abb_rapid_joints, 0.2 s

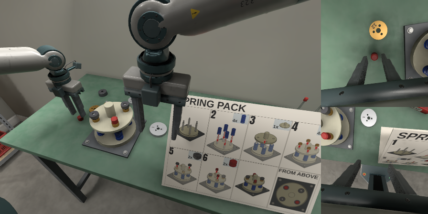R joints 127 1 -100 111 -57 70 -79, 386 113 207, 0 0 -100, 0 -100 0, 80. L joints -49 106 40 106 97 -77 26, 506 532 44, 0 0 -100, 0 -100 0, 40. Torso joints 641. Base. Head 17 41. Camera 135 28 523, 72 22 -66, 29 -96 0
T_ROB_R: MoveAbsJ [127.5,0.8,-99.8,110.7,-56.6,70.5,-79.5], vmax, fine, tool0;
T_ROB_R: g_MoveTo 80.0;
T_ROB_L: MoveAbsJ [-49.2,106.2,39.5,105.6,97.2,-76.6,26.2], vmax, fine, tool0;
T_ROB_L: g_MoveTo 40.3;
Set_torso [640.6];
Set_base [0.0,0.0,0.0];
Set_head [17.1,41.3];

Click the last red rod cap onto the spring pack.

T_ROB_L: MoveAbsJ [-51.4,106.4,38.5,105.5,96.2,-73.8,26.4], vmax, fine, tool0;
T_ROB_L: g_MoveTo 39.5;
